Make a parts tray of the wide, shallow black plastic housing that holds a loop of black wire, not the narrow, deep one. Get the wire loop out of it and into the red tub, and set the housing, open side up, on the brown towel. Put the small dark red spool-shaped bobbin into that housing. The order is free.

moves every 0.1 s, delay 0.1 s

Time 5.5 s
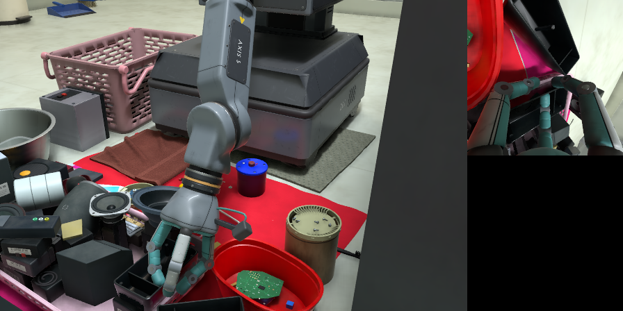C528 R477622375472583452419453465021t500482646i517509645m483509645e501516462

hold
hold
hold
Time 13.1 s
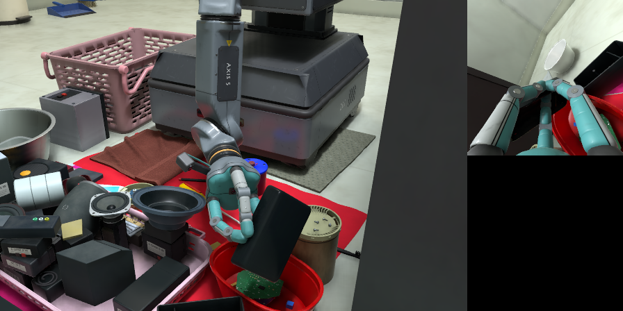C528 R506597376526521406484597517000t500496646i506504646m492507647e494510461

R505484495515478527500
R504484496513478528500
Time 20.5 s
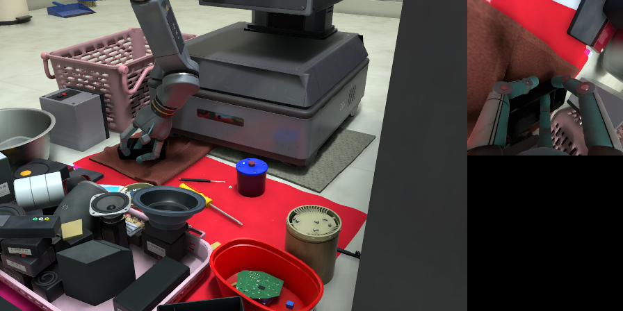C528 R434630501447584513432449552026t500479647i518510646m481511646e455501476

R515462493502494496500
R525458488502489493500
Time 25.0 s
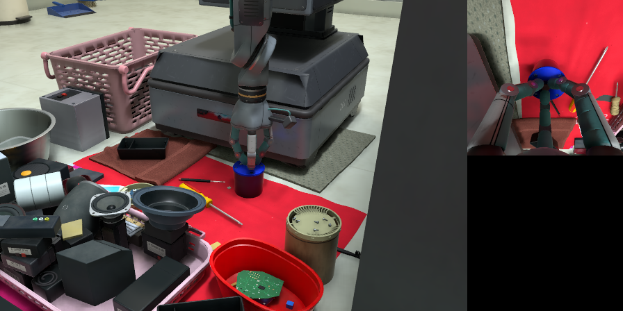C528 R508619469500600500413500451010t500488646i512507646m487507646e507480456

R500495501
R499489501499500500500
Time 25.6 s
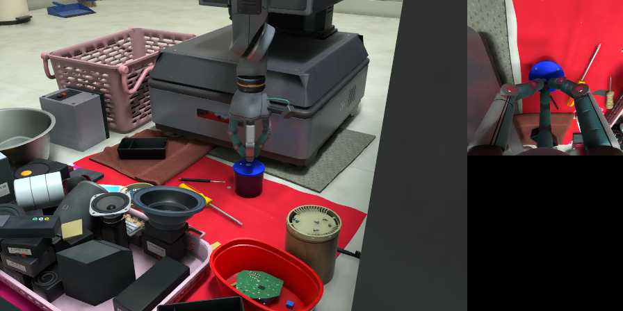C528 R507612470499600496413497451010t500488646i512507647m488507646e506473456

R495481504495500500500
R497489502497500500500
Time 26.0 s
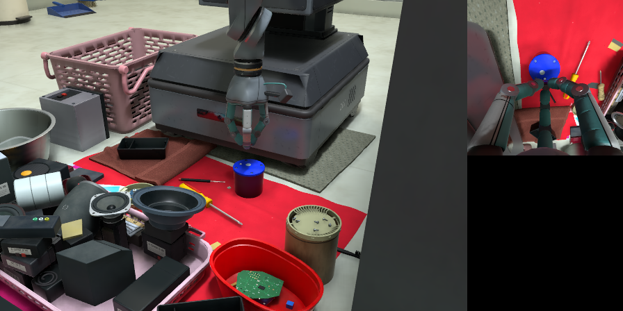C528 R506607471499600491413495452010t500488646i512507647m488507646e504469457

hold
Ri492496496m507498497
R499499500
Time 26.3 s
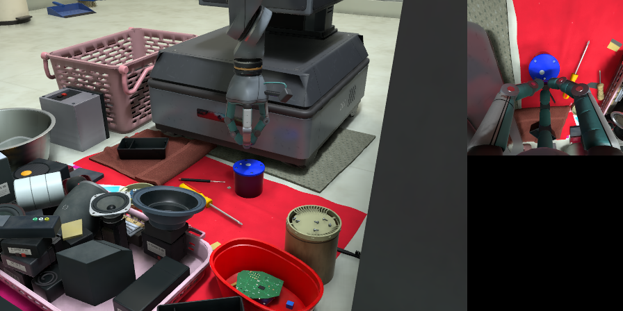C528 R506607471499600491413495452010t500488646i512507647m488507646e504469457

R495499501499503500500
R489499502498506500500
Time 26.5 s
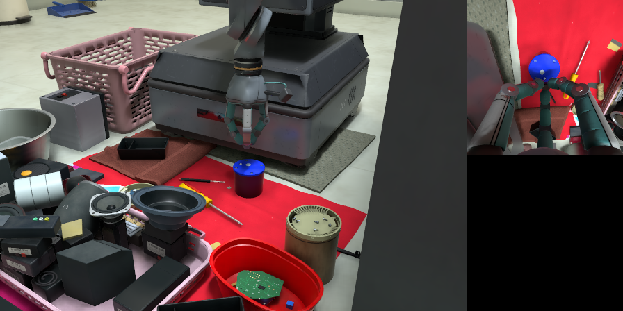C528 R505607471499600491412495452010t500489646i512507647m488507646e503469457

R479498505495511501500
R469497507493515501500
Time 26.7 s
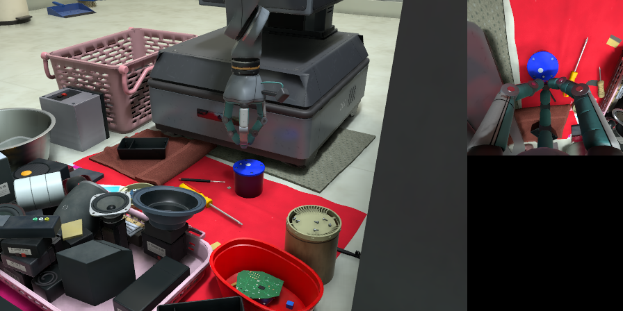C528 R502607471499599489410494457010t500489646i512507647m488507646e500469457

R456496509489521502500
R447496511487526502500
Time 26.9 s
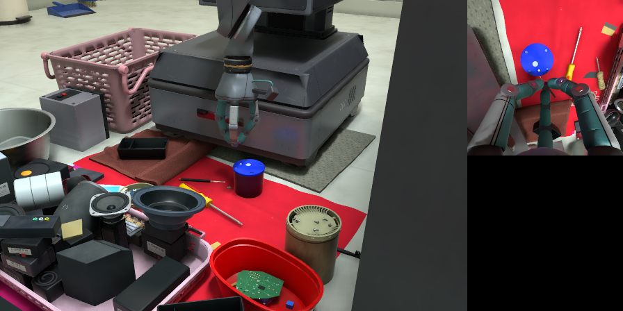C528 R496606472497599484406492468010t500489646i512507647m488507646e492470459

R440496514486529503500
R438496517487530504500
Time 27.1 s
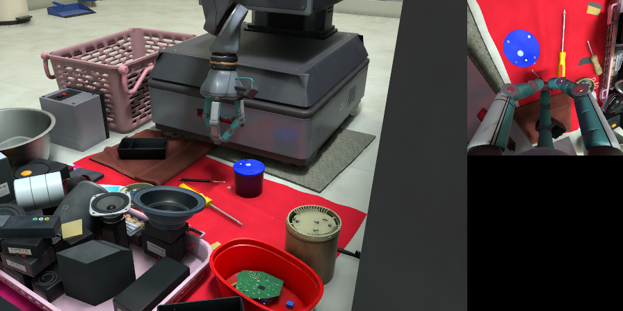C528 R485606474492597477402489485010t500489646i512507647m488507646e481472462

R439499522490529503500
R443503528495527501500
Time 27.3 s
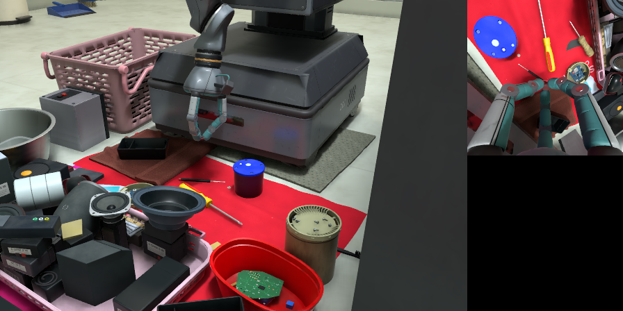C528 R474605477486595472401486504010t500489646i512507647m488507646e469474466

R448508535502525498500
R453511541507523495500
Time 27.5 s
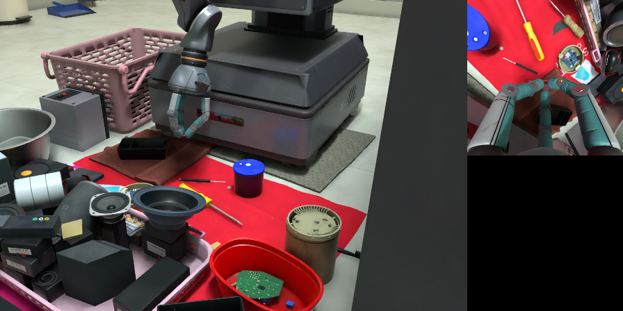C528 R465607482483595474403488519010t500489646i512507647m488507646e458475473

R457515546511521491500
R460517548513520488500
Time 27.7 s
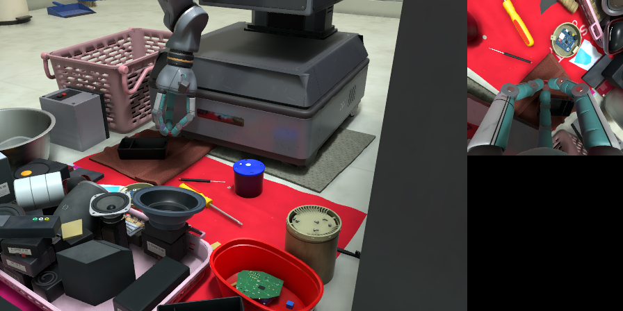C528 R457609490484597482405490531010t500489646i512507647m488507646e448475480

R464519545512518487500
R468520540510516488500
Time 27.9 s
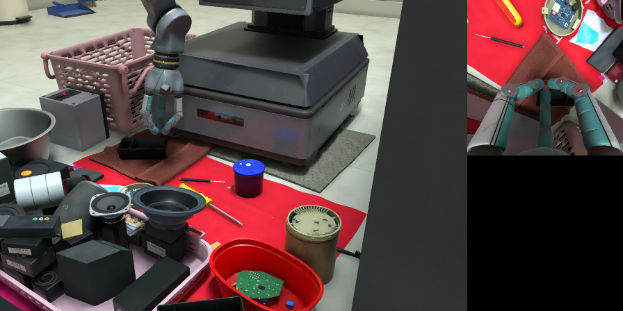C528 R450613498490599491409495541010t500489646i512507647m488507646e439475489

R474519532508512490500
R479517524506509493500
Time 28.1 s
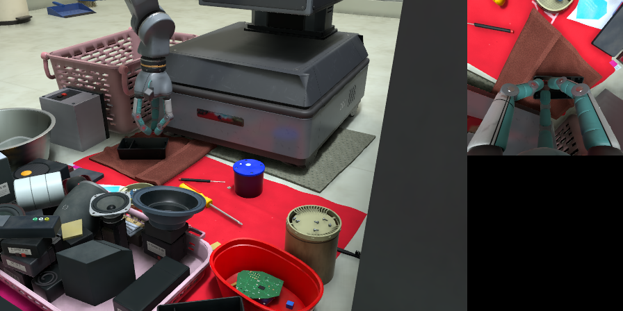C528 R445616504496600496412498548010t500489646i512507647m488507646e433477496

R486512514504505496500t500504498i491497496m506497498
R491509507502503498500
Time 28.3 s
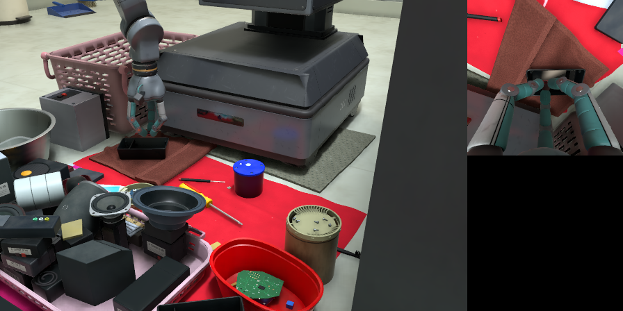C528 R442619507499600499414500551010t500489646i512507647m488507646e430479500

R496505503
hold
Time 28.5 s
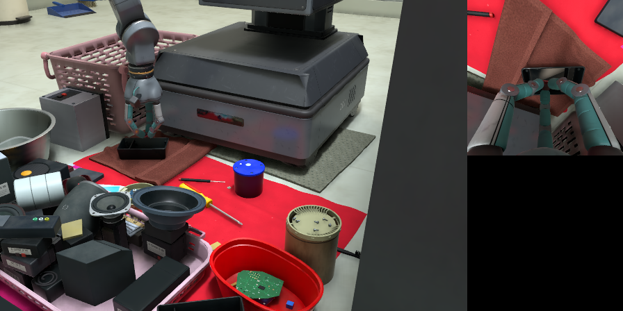C528 R441620508500600500415500552010t500489646i511508646m487507647e430480501

hold
hold
R499504500
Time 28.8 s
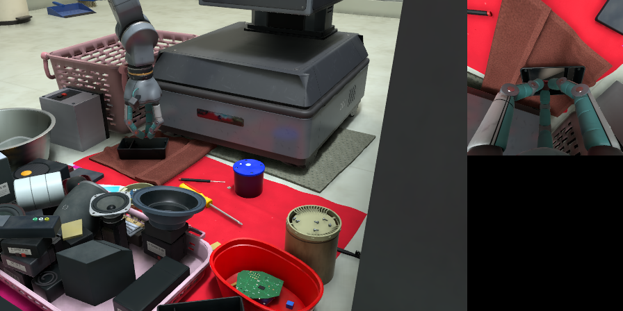C528 R441620508500600500415500552010t500489646i511508646m487507647e430480501

R499510500
R499518501
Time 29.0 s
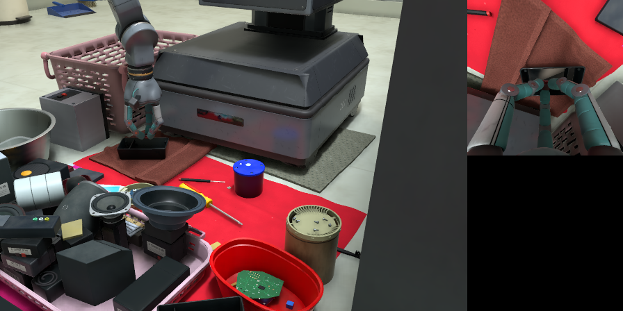C528 R441622508500600500415500552010t500489646i511508646m487507647e429482501

R499523501500499500500i492496495m508498496
R499525501
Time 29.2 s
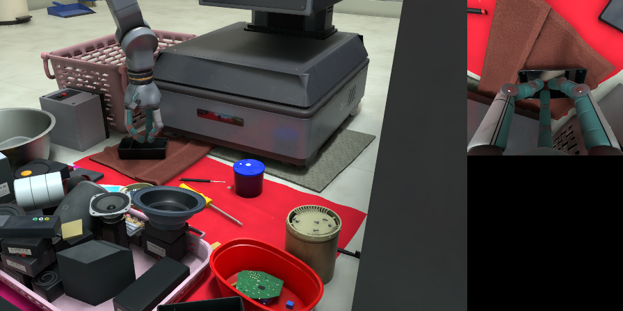C528 R441625508500600500415500552010t500489646i511507646m487507647e429485501

R500522501
R500516500
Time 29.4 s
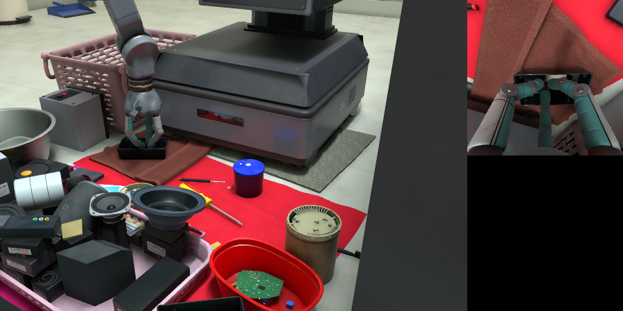C528 R440630509500600500414500552010t500489646i511507646m488507646e429490502

R500511500
hold
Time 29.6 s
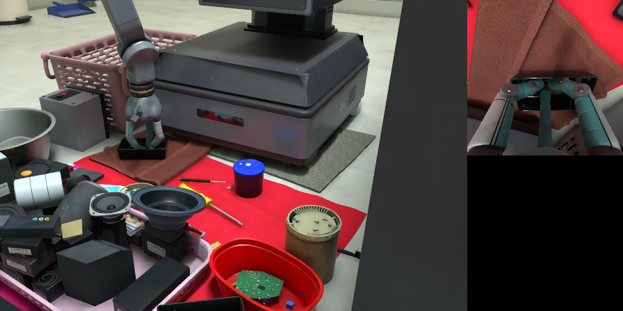C528 R441632509500600500414500552010t500489646i511507646m488508646e429491502

hold
Rt500503499i494496497m506498498
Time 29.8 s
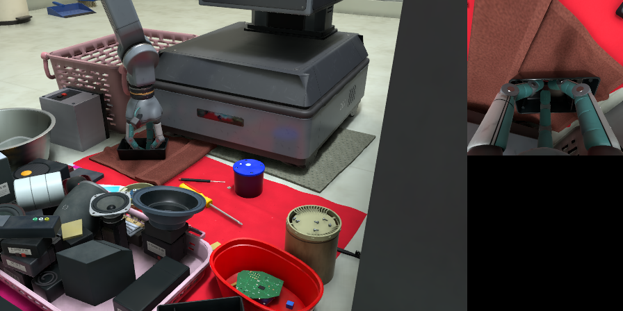C528 R440633509500600500414500552010t500489646i511507646m488507646e430493502

Rt500502499i495497498m504499498
hold
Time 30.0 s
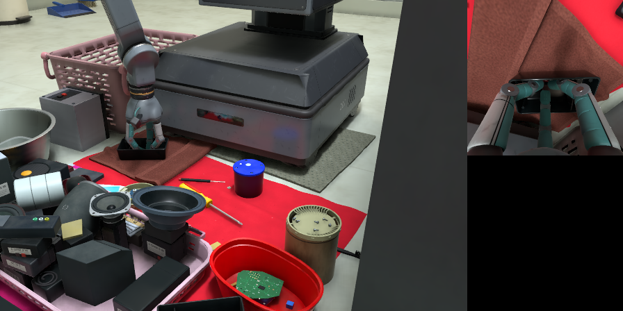C528 R440633509500600500414500552010t500488646i512507646m488508646e430493502

Rt500502499i496498498m504499498
R500500500t500501500i498499499m501500500
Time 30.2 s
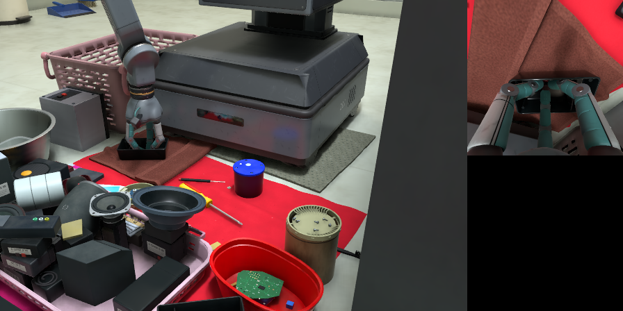C528 R440633509500600500414500552011t500488646i512508646m488508646e430493502

R500501500t500499500i501500500m499501500
R500500500t500497500i503501500m497502500
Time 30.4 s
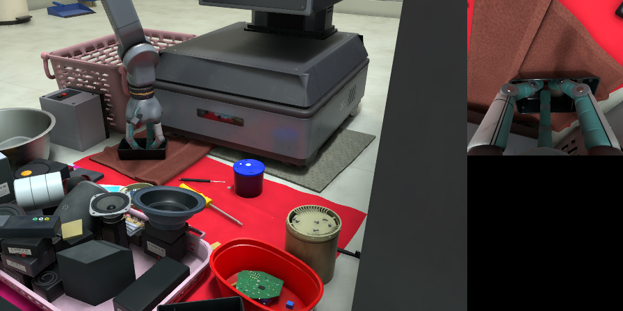C528 R440633509500600500414500552011t500488647i512508646m487508647e430493502

R500499500
R500496500
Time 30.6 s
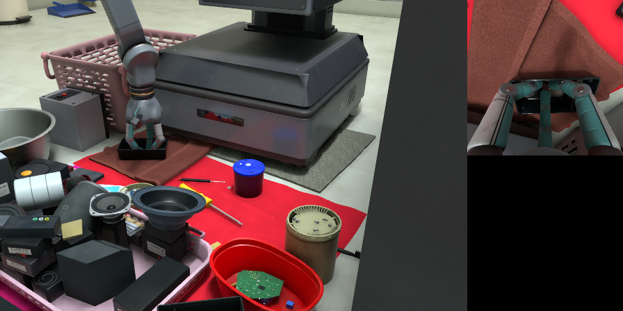C528 R441633509500600500414500552013t500486647i512509646m487508646e430493502

R500492500t500499500
R500484500i503500500m497502501
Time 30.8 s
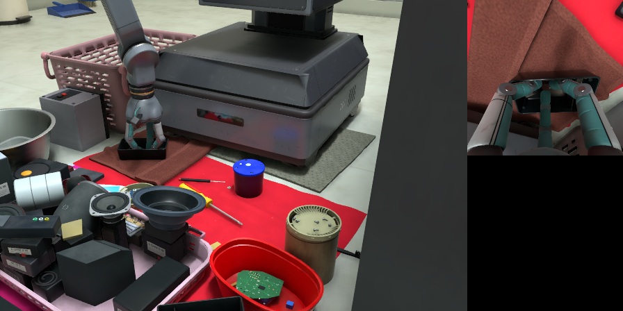C528 R441632509500600500414500552015t500485647i513509646m486509646e429492502

R500476500
R501468499500500501500t500498500i499500500m500499500
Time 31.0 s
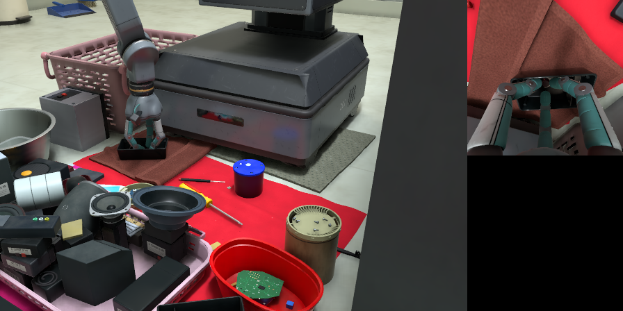C528 R441628509500600500414500551017t500485647i515509646m485510646e429488502

R501463499499499503500i499500500m501499500
R503460497499499506500
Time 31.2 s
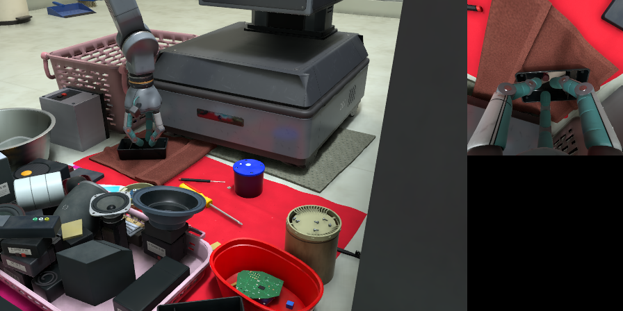C528 R441622508499600500414499551018t500484647i514509646m485509646e429482501

R504459495498498510500
R506460493499496514500i501500500
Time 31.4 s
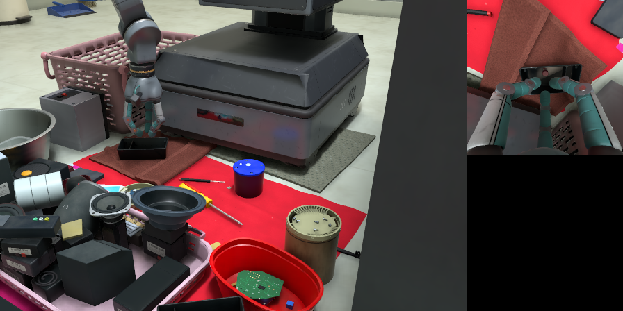C528 R441617508495600499414497551017t500483647i514509646m485509646e430479501

R507461492499494518500
R507465492501492518500
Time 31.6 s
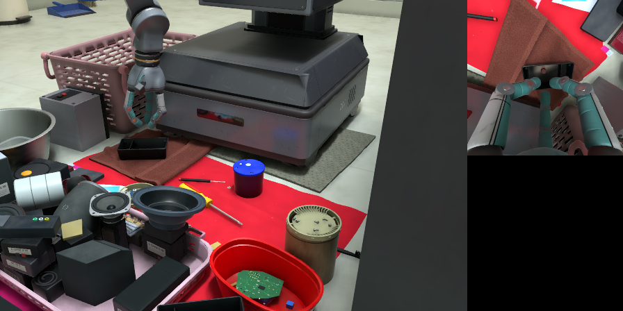C528 R442609506484599497413488548018t500483647i515509646m485509646e435471495

R507470493501492517500
R505478495501493513500
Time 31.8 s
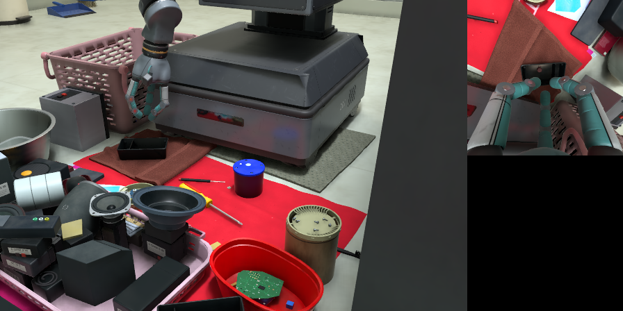C528 R443603505474597496413478544018t500483647i515509646m485509646e439469490

R503485497501495509500
R501492499501497505500
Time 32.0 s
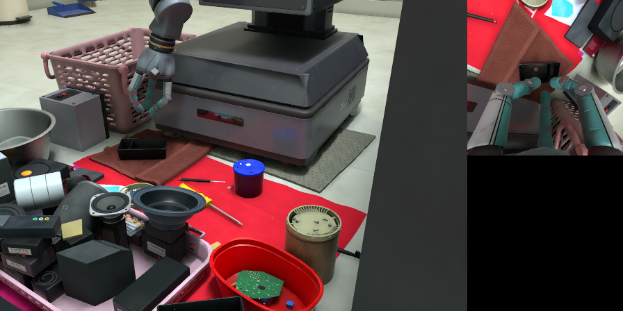C528 R444600504468595495413473541018t500483647i515509646m485509646e442468487

R501496500
hold
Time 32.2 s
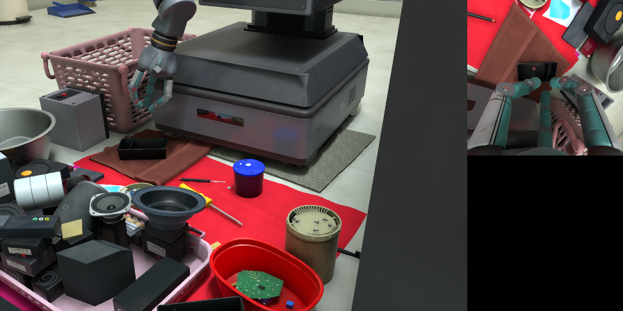C528 R444599504466594496413471539018t500483647i515509646m485509646e443468486

hold
hold
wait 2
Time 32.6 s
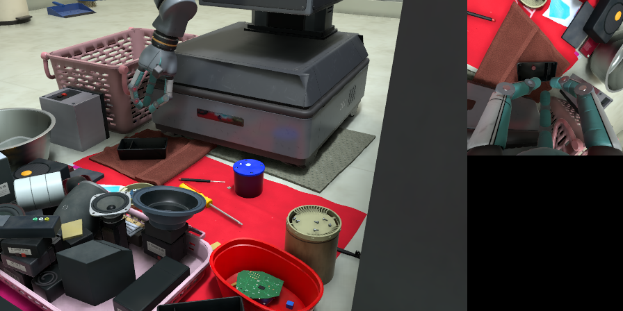C528 R444599504466594496413471539018t500483647i515509646m485509646e443468486

R500501499
hold
hold
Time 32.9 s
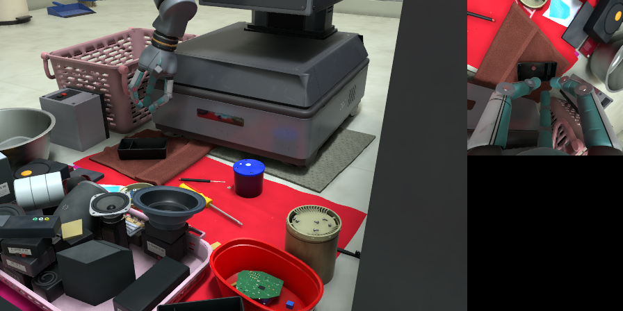C528 R444600504466594496413471539018t500483647i515509646m485509646e443468486

hold
hold
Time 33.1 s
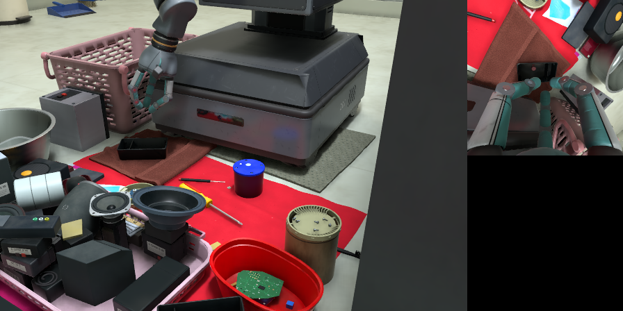C528 R444600504466594496413471539018t500483647i515509646m485509646e443468486

hold
hold
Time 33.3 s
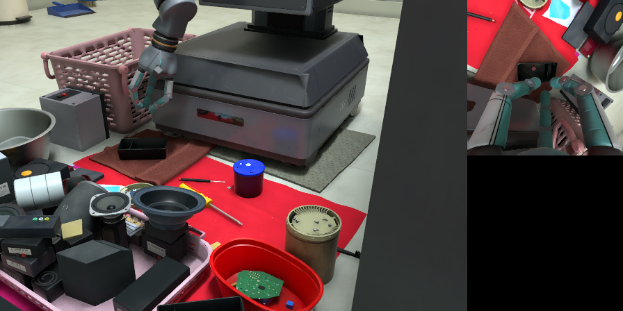C528 R444600504466594496413471539018t500483647i515509646m485509646e443468486

hold
hold
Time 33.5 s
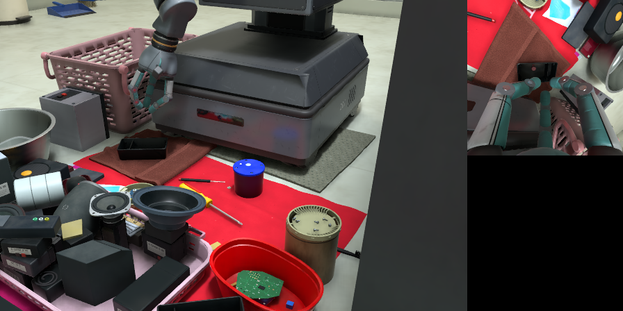C528 R444600504466594496413471539018t500483647i515509646m485509646e443468486

hold
hold
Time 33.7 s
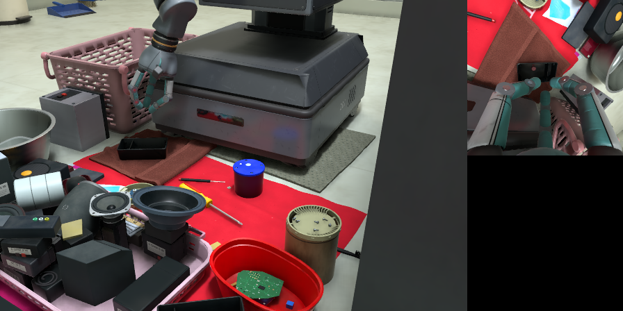C528 R444600504466594496413471539018t500483647i515509646m485509646e443468486

done
